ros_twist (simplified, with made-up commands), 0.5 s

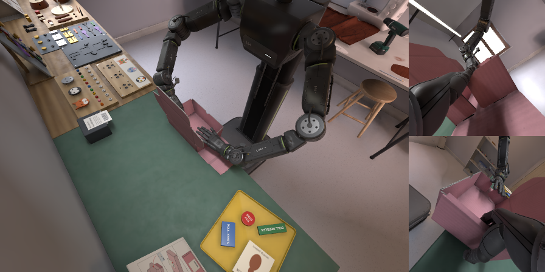R 486 -143 811, 0 0 -100, 1 100 0, 50, tips 13 9 104, 18 71 105, 4 71 105, -10 72 102, -23 78 91. L 466 90 801, 0 -57 -82, -15 81 -56, 23, tips 45 -88 62, 22 -118 85, 4 -129 86, -15 -122 82, -34 -103 72. Base. Camera 846 465 1629, -38 -42 -83, -77 63 4

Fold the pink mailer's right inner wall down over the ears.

right_twist: {linear: {x: -0.002, y: -0.002, z: 0.000}, angular: {x: 0.00, y: 0.00, z: 0.00}}
right_gripper: {position: 0.047}
right_thumb: {thumb_x: 0.000, thumb_y: 0.000, thumb_z: 0.000}
right_index: {index_x: 0.000, index_y: -0.002, index_z: 0.000}
right_middle: {middle_x: 0.001, middle_y: -0.002, middle_z: 0.000}
right_ring: {ring_x: 0.000, ring_y: 0.000, ring_z: 0.000}
right_little: {little_x: 0.000, little_y: -0.006, little_z: 0.000}
left_twist: {linear: {x: 0.000, y: 0.000, z: 0.000}, angular: {x: 0.00, y: 0.00, z: 0.00}}
left_gripper: {position: 0.023}
left_thumb: {thumb_x: -0.001, thumb_y: 0.000, thumb_z: 0.002}
left_index: {index_x: 0.000, index_y: 0.000, index_z: 0.000}
left_middle: {middle_x: 0.000, middle_y: 0.000, middle_z: 0.000}
left_ring: {ring_x: 0.000, ring_y: 0.000, ring_z: 0.000}
left_little: {little_x: 0.001, little_y: 0.001, little_z: -0.001}
cmd_vel: {linear: {x: 0.000, y: 0.000}, angular: {z: 0.000}}
